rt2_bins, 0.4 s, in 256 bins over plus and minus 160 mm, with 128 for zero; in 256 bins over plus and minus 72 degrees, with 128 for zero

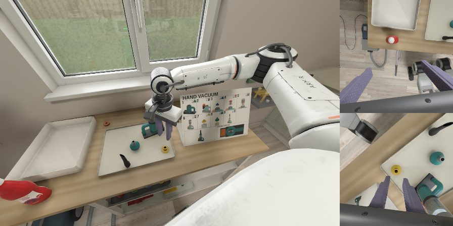R 418 -162 798, 1 -1 -100, 87 50 0, 33. L 397 340 1010, 0 0 -100, 0 -100 0, 128. Base. Head -28 43. Camera 143 -39 1210, 64 -35 -68, -48 -88 0

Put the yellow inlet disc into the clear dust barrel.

0 126 129 76 128 128 129 190 128 128 128 128 128 128 0 128 128 128 128 128
